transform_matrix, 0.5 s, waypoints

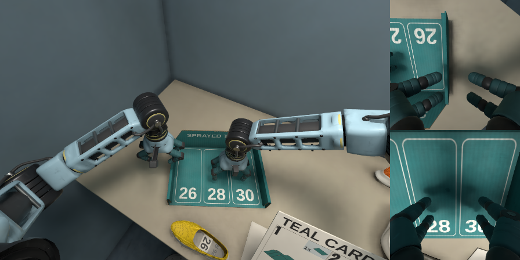R 425 -61 36, 0 0 -100, 13 -99 0, 79, tips 19 -48 131, 19 48 131, -19 47 131, -19 -48 131. L 411 158 104, 0 0 -100, -13 99 0, 37, tips 19 26 111, 19 -26 111, -19 -27 111, -19 27 111. Base. Head 9 52. Camera 129 12 644, 61 9 -79, 15 -99 0
right matrix: 0.992 0.128 0.001 0.425 0.128 -0.992 -0.001 -0.061 0.001 0.002 -1.000 0.036; gripper: 0.079; thumb: 0.019 -0.048 0.131; index: 0.019 0.048 0.131; middle: -0.019 0.047 0.131; ring: -0.019 -0.048 0.131
left matrix: -0.992 -0.125 0.001 0.411 -0.125 0.992 -0.001 0.158 -0.001 -0.002 -1.000 0.104; gripper: 0.037; thumb: 0.019 0.026 0.111; index: 0.019 -0.026 0.111; middle: -0.019 -0.027 0.111; ring: -0.019 0.027 0.111
base: 0.000 0.000 0.000
head: 0.152 0.909

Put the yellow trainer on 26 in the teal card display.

right matrix: 0.992 0.128 0.001 0.425 0.128 -0.992 -0.001 -0.063 0.001 0.001 -1.000 0.034; gripper: 0.080; middle: -0.019 0.048 0.131
left matrix: -0.992 -0.125 0.002 0.409 -0.125 0.992 -0.001 0.158 -0.001 -0.002 -1.000 0.105; thumb: 0.019 0.027 0.111; index: 0.019 -0.026 0.110
